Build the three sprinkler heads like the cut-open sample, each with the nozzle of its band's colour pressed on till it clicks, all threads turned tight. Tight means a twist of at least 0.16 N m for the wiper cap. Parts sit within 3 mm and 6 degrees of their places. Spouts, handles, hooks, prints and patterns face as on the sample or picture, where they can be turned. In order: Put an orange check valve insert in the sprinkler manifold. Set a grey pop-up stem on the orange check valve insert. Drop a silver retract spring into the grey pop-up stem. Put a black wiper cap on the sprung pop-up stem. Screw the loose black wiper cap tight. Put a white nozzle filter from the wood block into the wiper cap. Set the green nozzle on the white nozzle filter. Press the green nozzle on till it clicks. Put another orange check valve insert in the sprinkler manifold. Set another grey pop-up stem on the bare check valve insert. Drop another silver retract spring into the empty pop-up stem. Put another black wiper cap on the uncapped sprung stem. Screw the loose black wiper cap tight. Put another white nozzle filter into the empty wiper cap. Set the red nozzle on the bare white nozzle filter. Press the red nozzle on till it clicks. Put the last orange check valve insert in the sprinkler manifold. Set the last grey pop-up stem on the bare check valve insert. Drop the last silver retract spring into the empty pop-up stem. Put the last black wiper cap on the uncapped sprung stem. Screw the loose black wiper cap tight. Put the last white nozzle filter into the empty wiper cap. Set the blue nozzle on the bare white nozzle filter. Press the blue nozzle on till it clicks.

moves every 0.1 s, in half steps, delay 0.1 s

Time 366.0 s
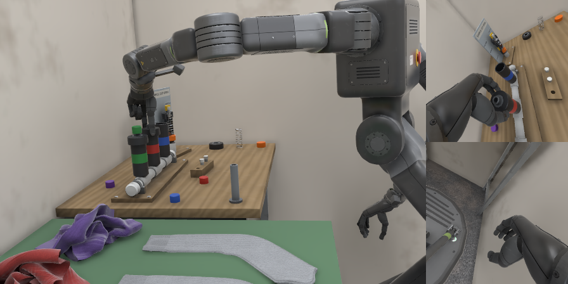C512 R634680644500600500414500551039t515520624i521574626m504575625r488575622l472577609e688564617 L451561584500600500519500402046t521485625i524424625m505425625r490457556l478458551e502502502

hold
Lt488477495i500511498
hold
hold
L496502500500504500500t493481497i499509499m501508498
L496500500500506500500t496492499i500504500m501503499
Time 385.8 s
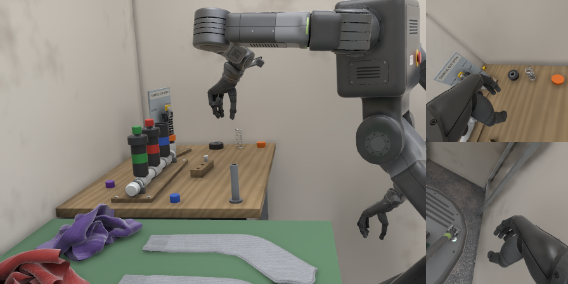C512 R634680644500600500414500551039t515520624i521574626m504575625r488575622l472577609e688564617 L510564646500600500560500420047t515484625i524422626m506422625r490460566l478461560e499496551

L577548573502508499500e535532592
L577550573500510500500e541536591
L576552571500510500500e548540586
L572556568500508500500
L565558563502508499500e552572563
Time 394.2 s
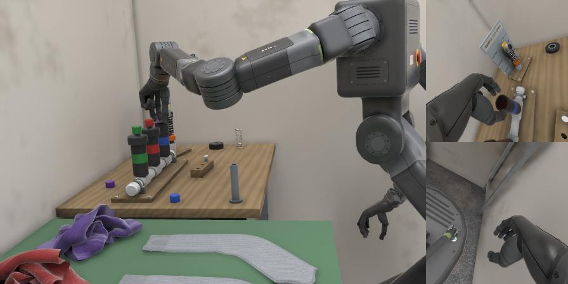C512 R634680644500600500414500551039t515520624i521574626m504575625r488575622l472577609e688564617 L457557611501600501550500413041t515481625i524424625m506425625r490460566l479461559e501527521

L510482477
L526492450t500495499m500502499
L540502422t500499500m501500500
L552506405
L557506398m500499500
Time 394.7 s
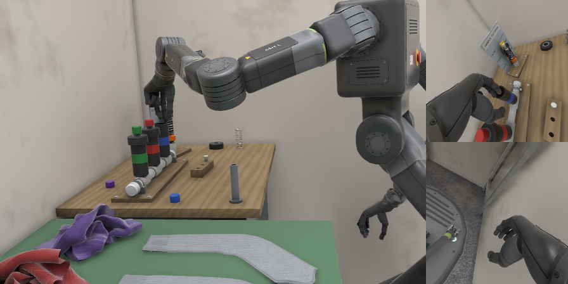C512 R634680644500600500414500551039t515520624i521574626m504575625r488575622l472577609e688564617 L463554600499600501549501413031t515476624i524429625m507430625r490460566l479461559e502526512

L558506397499500498500
L558506397
L558508397
L558510397
L557510398499498498500
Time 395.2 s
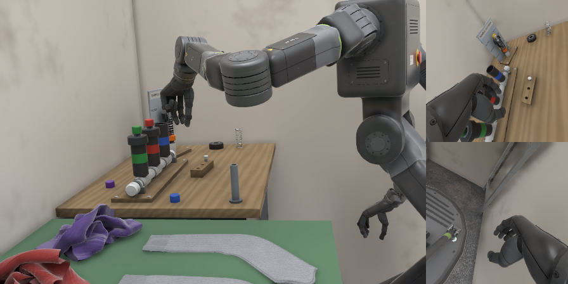C512 R634680644500600500414500551039t515520624i521574626m504575625r488575622l472577609e688564617 L478556575499600501549501413032t515476625i524429625m506429625r490460566l479461559e514522484

L557510398
L557512398
L557514398
L557518398e604368445
L555520399
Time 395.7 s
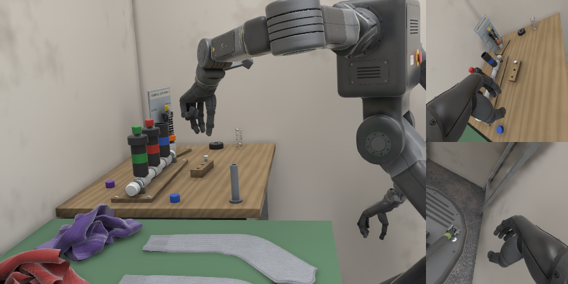C512 R634680644500600500414500551039t515520624i521574626m504575625r488575622l472577609e688564617 L493558550499600500550500413032t515476625i524429625m506429625r490460566l479461559e535499462

L554524401
L550532406
L546538417
L531540438
L519538463498500501500
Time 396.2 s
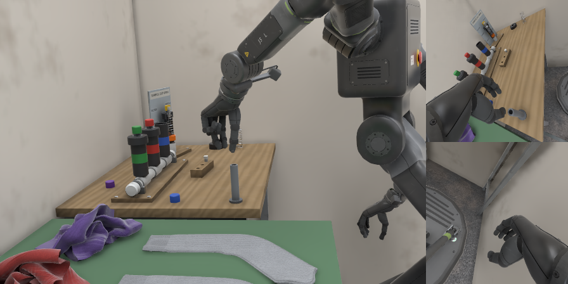C512 R634680644500600500414500551039t515520624i521574626m504575625r488575622l472577609e688564617 L506565527500600500550500414032t515476625i524429625m506429625r490460566l479461559e555476456

L505526484
hold
L497502499
hold
hold
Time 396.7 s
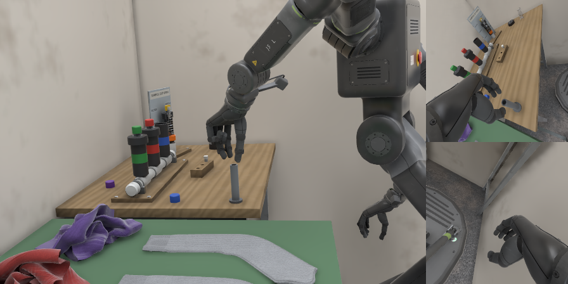C512 R634680644500600500414500551039t515520624i521574626m504575625r488575622l472577609e688564617 L508569524499600500550500413032t515476625i524429625m506429625r490460566l479461559e557475456

hold
L499516503501502497500t500494499i500504500m500504500
L500528504501504497500
L500534504t500495500i500505500m500504500
L498528501t500497500i500505500m500504500
L498520501t500497500i500505500m500504500
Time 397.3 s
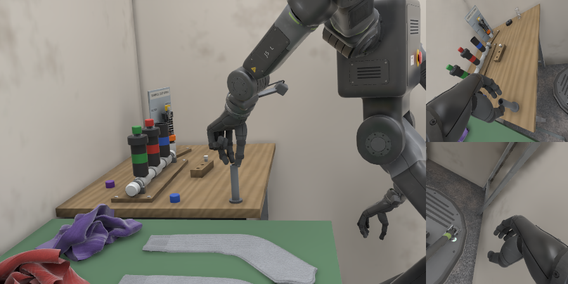C512 R634680644500600500414500551039t515520624i521574626m504575625r488575622l472577609e688564617 L508573524500600500549500413023t515471624i524433625m506433625r490460566l479461559e555477456

L497510499500498500500t500497500i500505500m500504500
L497504499t500497500i500505500m500504500
L498502501500498500500t500497500i500505500m500504500
L498502501500498500500t500501500i500501500m500504500
L496500502t500499500i500501500m500499500
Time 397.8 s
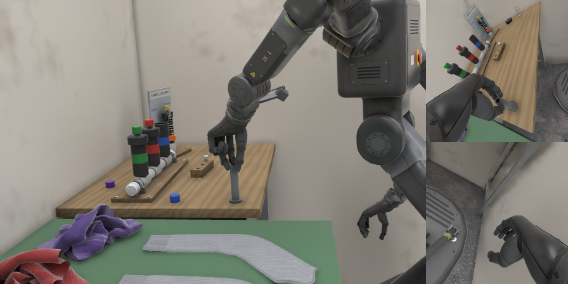C512 R634680644500600500414500551039t515520624i521574626m504575625r488575622l472577609e688564617 L508576524500600500549500413014t515469624i524440626m506439625r490460566l479461559e553478456

L496490500500498500500t501493498i499503499m500501499r500500499
L495476503t501488496i499506498m500503498r500500497l500500497
L486464516t501489497m500505498
L478456535r500500497
L463450558r500500497l501499498
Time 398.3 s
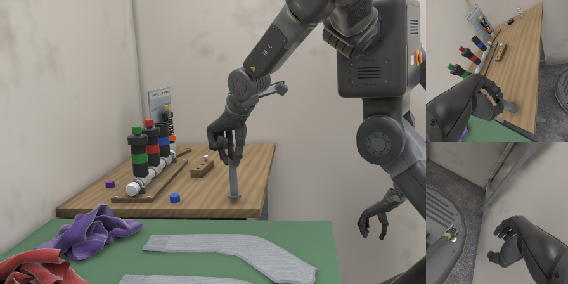C512 R634680644500600500414500551039t515520624i521574626m504575625r488575622l472577609e688564617 L507572525500600500551500414011t515467624i524441625m506439625r490460564l479461557e555476457

L453446574l501499498
L446444585r500500497l501499498
L445446588t501490497i498506498m500505498r500500497l500500498
L443448589l500500498
L443452589r500499497l500500498
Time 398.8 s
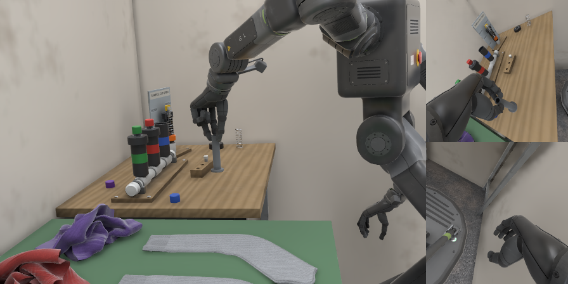C512 R634680644500600500414500551039t515520624i521574626m504575625r488575622l472577609e688564617 L497559543500600500551500414011t515467624i524441625m507440625r490460560l479460554e544486458

L443452589t502489497m499506498l500499498
L444454591e412608569
L442454592i499507498r499499499e413592584
L442456592t501488497
L442460592r500498499
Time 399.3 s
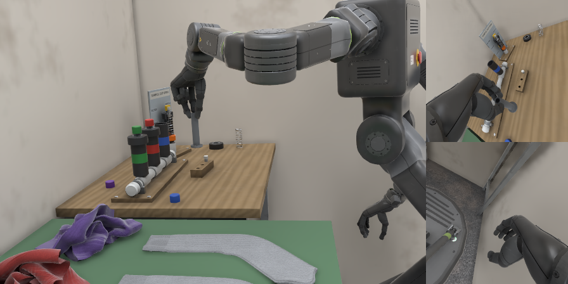C512 R634680644500600500414500551039t515520624i521574626m504575625r488575622l472577609e688564617 L484547565500600500551500414011t515467624i524441625m506440625r490459557l478459551e522513472

L443460593t501487496
L442462592
L441464594
L441468594
L441472594
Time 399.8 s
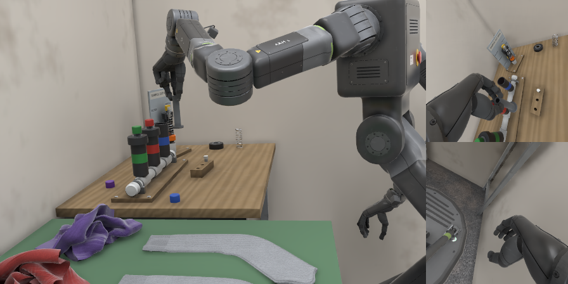C512 R634680644500600500414500551039t515520624i521574626m504575625r488575622l472577609e688564617 L470537587500600500551500414010t515466624i524441626m506440625r490457556l478459551e505522500

L441480590
L446492583
L460508562
L473520539
L483518516
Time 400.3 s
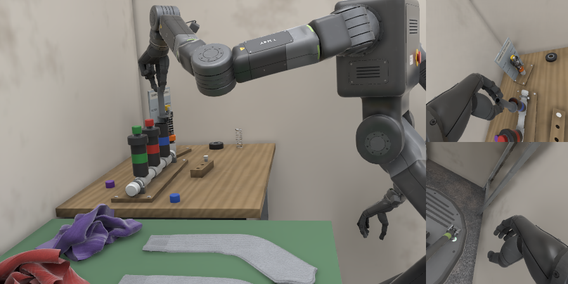C512 R634680644500600500414500551039t515520624i521574626m504575625r488575622l472577609e688564617 L458534609501600499551499414010t515466624i524441626m506440625r490457556l478459551e498519524

hold
hold
L497502499
hold
L498504501503500501500
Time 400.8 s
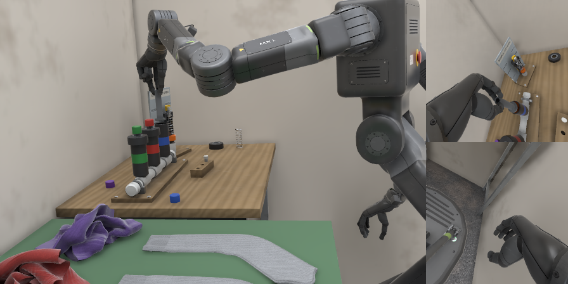C512 R634680644500600500414500551039t515520624i521574626m504575625r488575622l472577609e688564617 L456536611500600500551500414010t515466624i524441626m506440625r490457556l478459551e499519526

L502508499505500502500
L501514497
L501520497
L497532499e503510489
L496548500e506516486
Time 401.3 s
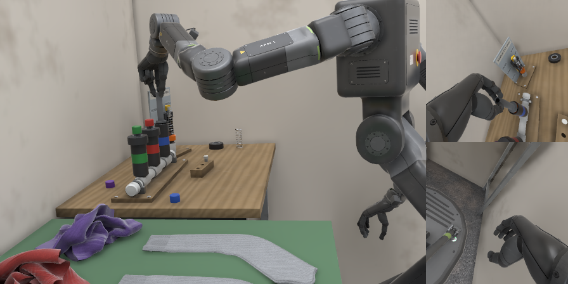C512 R634680644500600500414500551039t515520624i521574626m504575625r488575622l472577609e688564617 L457538611499600502551502414010t515466624i524441626m506440625r490457556l478459551e499522524

L495564498
L497574499
L497570499
L497558499
L497538499
